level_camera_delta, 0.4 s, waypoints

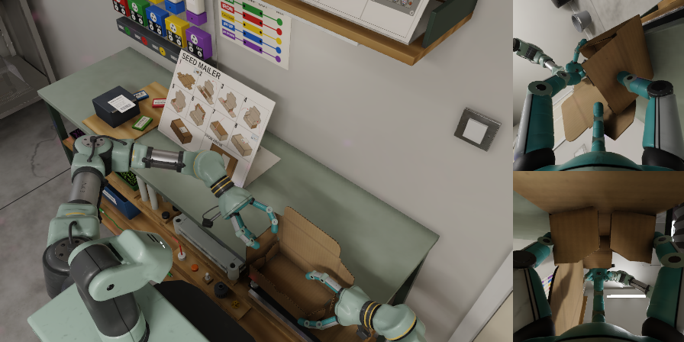R 152 1043 584, -67 44 60, -74 -45 -49, 116, tips 0 -69 146, 67 44 145, -42 24 147. L 15 984 704, 61 50 -61, -36 86 35, 61, tips 0 40 147, 32 -19 146, -32 -19 146. Base. Camera 1106, 0 72 69, 100 0 0

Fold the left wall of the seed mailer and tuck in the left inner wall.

R500502500501500500486t500510502i493487504m503498499 L504493500473499473501t500500500i501500500m499500500 B500500500
